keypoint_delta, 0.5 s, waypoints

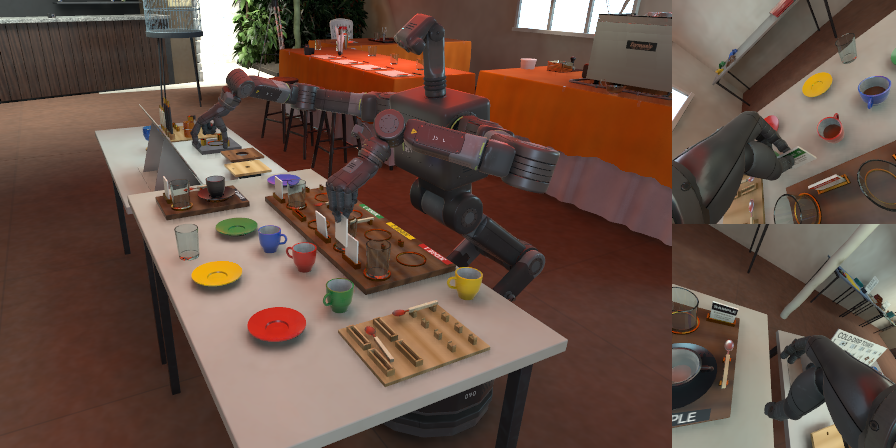R -401 469 1689, 0 100 0, -100 0 2, 72, tips 15 3 124, 24 90 125, 6 90 125, -10 40 66, -21 39 59. L 17 466 1093, -5 100 -3, 85 5 52, 0, tips 15 -37 124, 17 -52 126, 6 -44 66, -10 -41 59, -22 -40 54. Base. Camera 622, 1 40 91, 100 -1 0

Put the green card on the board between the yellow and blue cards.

R500500501495500500504500500t500500500i500500500m500499500r500501500l501500500 L433483684496501499497500499t501494498i501506498m500501501r500500500l501500501 B500500500
